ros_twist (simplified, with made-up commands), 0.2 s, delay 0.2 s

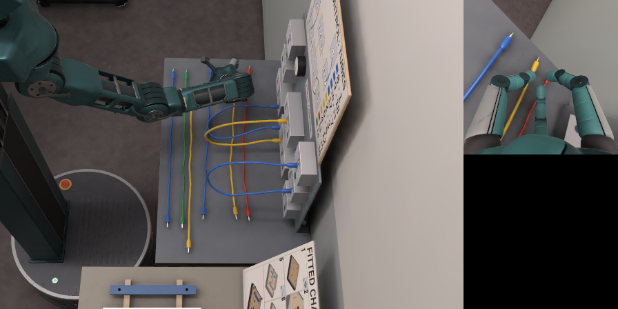R 555 309 871, 25 72 -64, 92 1 38, 21, tips 0 -19 153, 16 9 152, -16 9 153. Base. Camera 426 -769 2428, 7 45 -89, 100 -3 6

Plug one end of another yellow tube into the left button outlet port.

twist: {linear: {x: 0.000, y: 0.000, z: 0.000}, angular: {x: 0.00, y: 0.00, z: 0.00}}
gripper: {position: 0.021}
thumb: {thumb_x: 0.000, thumb_y: 0.000, thumb_z: 0.000}
index: {index_x: 0.000, index_y: 0.000, index_z: 0.000}
middle: {middle_x: 0.000, middle_y: 0.000, middle_z: 0.000}
cmd_vel: {linear: {x: 0.000, y: 0.000}, angular: {z: 0.00}}
